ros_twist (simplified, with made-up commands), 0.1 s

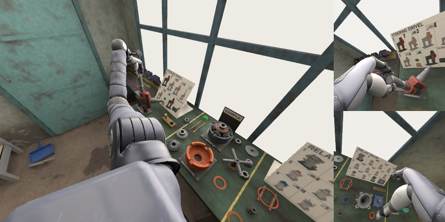R 501 -165 473, 0 0 -100, 100 0 0, 96, tips 15 -12 123, 21 106 124, 4 106 125, -13 107 122, -28 104 102. L 181 831 353, 2 1 -100, -69 -73 -2, 19, tips 15 -30 124, 24 -63 126, 6 -64 125, -10 -43 56, -22 -41 51. Base. Head 68 43. Camera 82 79 695, 28 68 -68, 93 -38 0

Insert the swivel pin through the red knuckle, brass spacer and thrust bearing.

right_twist: {linear: {x: 0.000, y: 0.000, z: 0.000}, angular: {x: 0.00, y: 0.00, z: 0.00}}
right_gripper: {position: 0.096}
right_thumb: {thumb_x: 0.000, thumb_y: 0.000, thumb_z: 0.000}
right_index: {index_x: 0.000, index_y: 0.000, index_z: 0.000}
right_middle: {middle_x: 0.000, middle_y: 0.000, middle_z: 0.000}
right_ring: {ring_x: 0.000, ring_y: 0.000, ring_z: 0.000}
right_little: {little_x: 0.000, little_y: 0.000, little_z: 0.000}
left_twist: {linear: {x: 0.000, y: 0.000, z: 0.000}, angular: {x: 0.00, y: 0.00, z: 0.00}}
left_gripper: {position: 0.003}
left_thumb: {thumb_x: 0.000, thumb_y: 0.000, thumb_z: 0.000}
left_index: {index_x: 0.000, index_y: 0.000, index_z: 0.000}
left_middle: {middle_x: 0.000, middle_y: 0.000, middle_z: 0.000}
left_ring: {ring_x: 0.000, ring_y: 0.000, ring_z: 0.000}
left_little: {little_x: 0.000, little_y: 0.000, little_z: 0.000}
cmd_vel: {linear: {x: 0.000, y: 0.000}, angular: {z: 0.00}}
head: {pan: 0.00, tilt: 0.00}
